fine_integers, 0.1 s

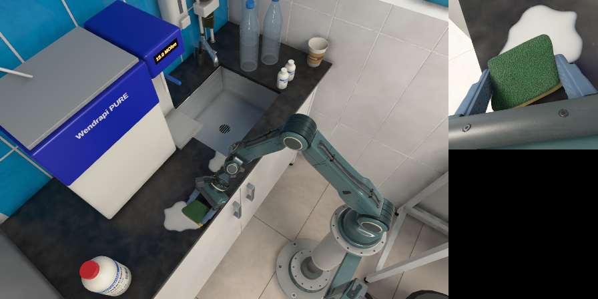R 478 272 919, 20 74 -64, 97 -26 0, 78. Camera 148 461 1905, 35 -39 -85, -80 -60 -6
47773,27192,91909,-19485,-15010,-9071,7785

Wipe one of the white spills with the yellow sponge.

47724,31238,91809,-19493,-14986,-9055,7600
